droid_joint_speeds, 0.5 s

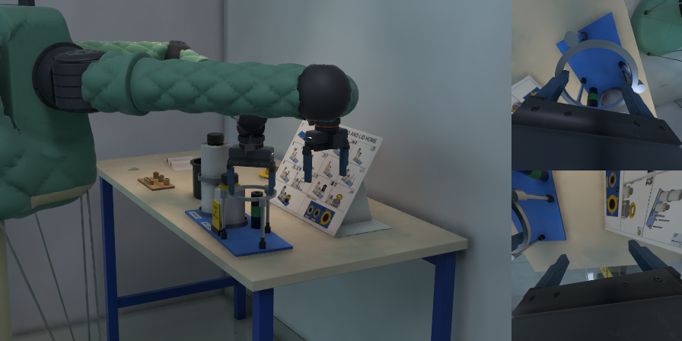R joints 94 64 -103 113 -93 81 -38, 702 -376 182, 0 0 -100, 100 -7 0, 110. L joints 88 1 -101 105 85 -80 -39, 531 -273 141, 0 0 -100, -59 81 0, 96. Torso joints 679. Base. Camera -720 -1828 697, 61 75 -24, 78 -63 0

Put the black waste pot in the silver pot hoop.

[0.00, 0.00, 0.00, 0.00, 0.00, 0.00, 0.00, 0.00, 0.00, 0.00, 0.00, 0.00, 0.00, 0.00, 0.00, 0.32, 0.000, 0.000, 0.000, 0.000]
